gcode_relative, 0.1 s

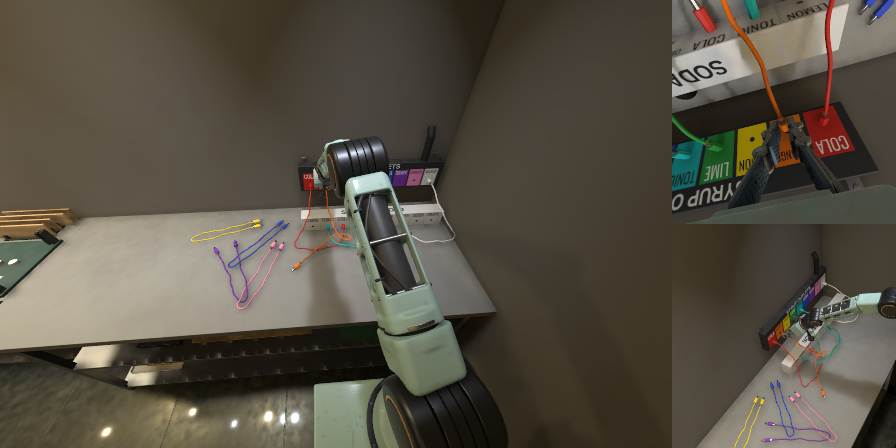R 837 116 183, 68 1 -73, -1 100 0, 14. Base. Head -4 44. Camera 3 129 756, 72 -5 -69, -7 -100 0

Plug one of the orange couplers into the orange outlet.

G91 G1 X4.8 Y0.2 Z0.0 A0.0 B-0.2 C0.0 S0.0
